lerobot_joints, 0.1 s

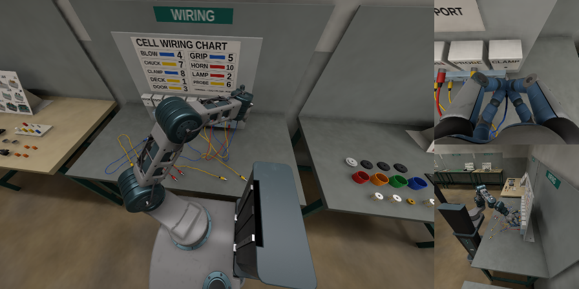R joints 22 115 35 77 -32 34 116, -93 -560 206, -3 -63 -78, -69 57 -44, 6, tips 0 -10 154, 7 0 153, 0 15 156, -15 0 155. Torso joints 591. Base. Head -83 52. Camera -51 88 737, 7 -62 -78, -99 -12 0
{"j1.pos": 21.9, "j2.pos": 115.1, "j3.pos": 34.7, "j4.pos": 77.2, "j5.pos": -32.2, "j6.pos": 33.5, "j7.pos": 116.4, "grip.pos": 4, "thumb_x.pos": 0.0, "thumb_y.pos": -10.2, "thumb_z.pos": 153.8, "index_x.pos": 6.7, "index_y.pos": 0.0, "index_z.pos": 153.0, "middle_x.pos": 0.0, "middle_y.pos": 14.6, "middle_z.pos": 155.5, "ring_x.pos": -15.0, "ring_y.pos": 0.0, "ring_z.pos": 155.4, "t1.pos": 591.2, "forward.pos": 0.0, "left.pos": 0.0, "turn_left.pos": 0.0, "pan.pos": -83.1, "tilt.pos": 51.7}

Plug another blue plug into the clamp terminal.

{"j1.pos": 23.8, "j2.pos": 113.0, "j3.pos": 35.8, "j4.pos": 75.4, "j5.pos": -32.9, "j6.pos": 34.3, "j7.pos": 117.4, "grip.pos": 0, "thumb_x.pos": 0.0, "thumb_y.pos": 5.5, "thumb_z.pos": 143.6, "index_x.pos": -17.3, "index_y.pos": 0.0, "index_z.pos": 135.0, "middle_x.pos": 0.0, "middle_y.pos": -15.1, "middle_z.pos": 135.3, "ring_x.pos": 14.3, "ring_y.pos": 0.0, "ring_z.pos": 135.5, "t1.pos": 591.2, "forward.pos": -0.1, "left.pos": -0.1, "turn_left.pos": 0.0, "pan.pos": -83.1, "tilt.pos": 51.7}
